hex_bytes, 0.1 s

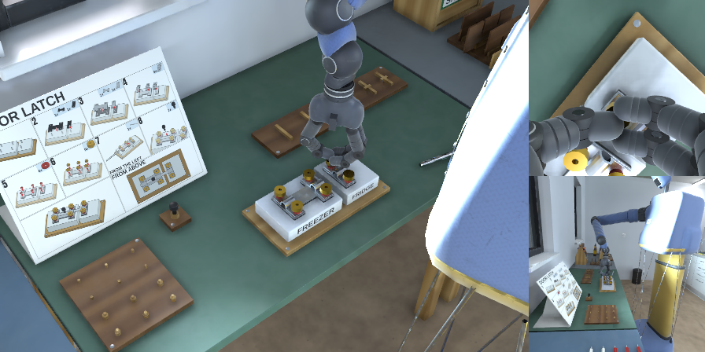R 153 1033 1088, 0 100 0, 97 0 -25, 0, tips 0 -6 157, 15 7 159, -15 7 159. Base. Camera 1111, 1 71 71, 100 -1 0

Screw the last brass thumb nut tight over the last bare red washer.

800800800800800800ED680079E80B80084C80A80084B802800800800
